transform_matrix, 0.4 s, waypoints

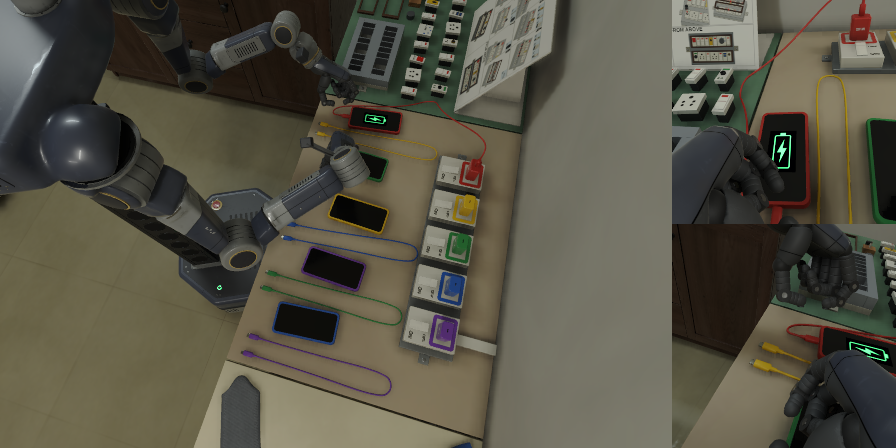R 414 -11 47, -39 19 -90, 44 90 0, 10, tips 18 29 107, 18 65 107, 7 43 74, -10 40 66, -21 39 59. L 471 130 70, -1 -49 -87, -100 -3 3, 11, tips 17 -28 106, 18 -65 107, 6 -43 75, -10 -41 67, -21 -39 60. Base. Camera 395 -549 920, 2 36 -93, 99 -15 -4
right matrix: -0.809 0.439 -0.390 0.414 0.398 0.898 0.186 -0.011 0.432 -0.005 -0.902 0.047; gripper: 0.010; thumb: 0.018 0.029 0.107; index: 0.018 0.065 0.107; middle: 0.007 0.043 0.074; ring: -0.010 0.040 0.066; little: -0.021 0.039 0.059
left matrix: 0.037 -0.999 -0.013 0.471 -0.871 -0.026 -0.490 0.130 0.489 0.029 -0.872 0.070; gripper: 0.011; thumb: 0.017 -0.028 0.106; index: 0.018 -0.065 0.107; middle: 0.006 -0.043 0.075; ring: -0.010 -0.041 0.067; little: -0.021 -0.039 0.060
base: 0.000 0.000 0.000

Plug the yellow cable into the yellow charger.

right matrix: -0.818 0.417 -0.397 0.406 0.377 0.909 0.178 -0.011 0.435 -0.004 -0.900 0.041; index: 0.017 0.065 0.107
left matrix: -0.385 -0.892 -0.238 0.469 -0.789 0.452 -0.416 0.125 0.478 0.028 -0.878 0.062; thumb: 0.018 -0.028 0.107; index: 0.017 -0.066 0.108
